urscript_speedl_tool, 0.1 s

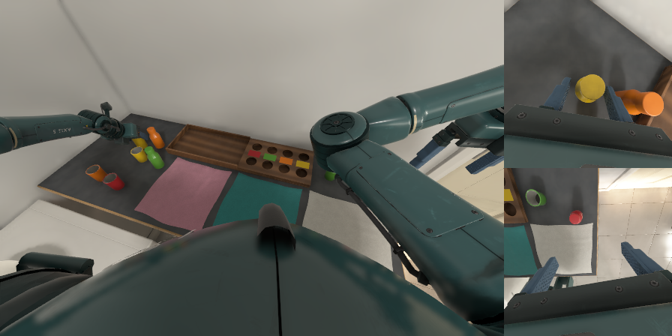R 424 284 233, 0 100 0, 99 0 -10, 110. L -488 479 542, -7 81 58, 99 0 13, 59. Base. Head 6 52. Camera 531, 0 78 62, 100 0 0

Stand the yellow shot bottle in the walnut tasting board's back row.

speedl(in_tool([0.000, 0.000, 0.000, 0.00, 0.00, 0.00]), a=5) # right
rq_move(0) # right
speedl(in_tool([-0.005, -0.003, 0.016, 0.00, 0.00, 0.00]), a=5) # left
rq_move(119) # left
set_base([0.000, 0.000, 0.00])
set_head([0.00, 0.00])
